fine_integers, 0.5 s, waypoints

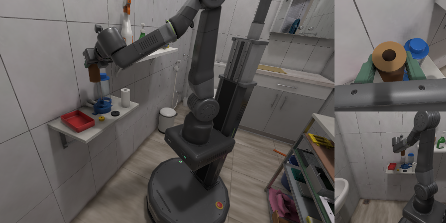R 458 -334 245, 17 -82 -55, -98 -20 0, 46. Base. Camera 593 442 443, -52 -70 -49, -83 55 11
45818,-33376,24514,18107,-14770,9728,4648,0,0,0

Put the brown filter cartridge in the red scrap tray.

54596,-27171,17551,19508,-13459,10519,4159,-1,1,0
